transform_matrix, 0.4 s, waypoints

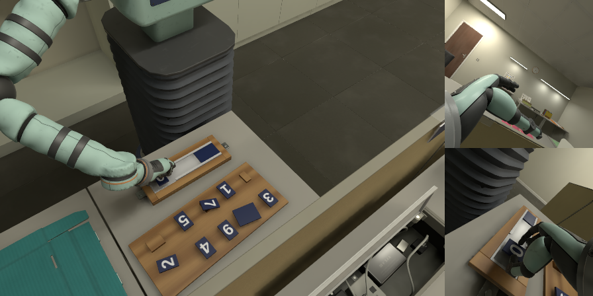R 340 -268 30, -16 0 -99, 2 100 0, 15, tips 14 20 91, 14 57 92, 5 38 53. L 464 228 489, 44 -90 3, -85 -42 -30, 81, tips 13 10 103, 18 -89 104, 3 -89 105. Base. Camera 824 -426 798, -48 37 -80, 60 80 0
right matrix: -0.987 0.021 -0.161 0.340 0.021 1.000 0.001 -0.268 0.161 -0.003 -0.987 0.030; gripper: 0.015; thumb: 0.014 0.020 0.091; index: 0.014 0.057 0.092; middle: 0.005 0.038 0.053
left matrix: -0.283 -0.854 0.436 0.464 -0.108 -0.424 -0.899 0.228 0.953 -0.302 0.028 0.489; gripper: 0.081; thumb: 0.013 0.010 0.103; index: 0.018 -0.089 0.104; middle: 0.003 -0.089 0.105
base: 0.000 0.000 0.000

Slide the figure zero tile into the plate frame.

right matrix: -0.987 0.023 -0.161 0.340 0.024 1.000 -0.001 -0.268 0.161 -0.005 -0.987 0.023; gripper: 0.000; thumb: 0.014 0.024 0.089; index: 0.015 0.050 0.089
left matrix: -0.284 -0.853 0.437 0.465 -0.110 -0.424 -0.899 0.229 0.952 -0.304 0.026 0.489
base: 0.000 0.000 0.001
